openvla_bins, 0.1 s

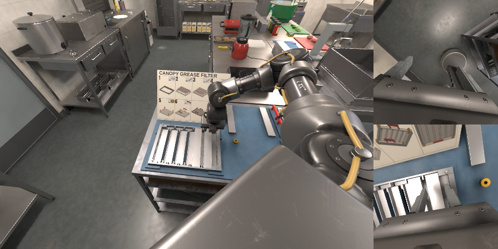R 128 27 795, 4 38 92, 99 8 -7, 43. L -600 288 244, 0 67 74, 82 -42 38, 110. Base. Head -35 48. Camera 699, 0 -67 -74

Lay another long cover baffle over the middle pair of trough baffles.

145 121 134 135 128 128 100 128 128 128 128 128 128 255 128 128 128 128 128
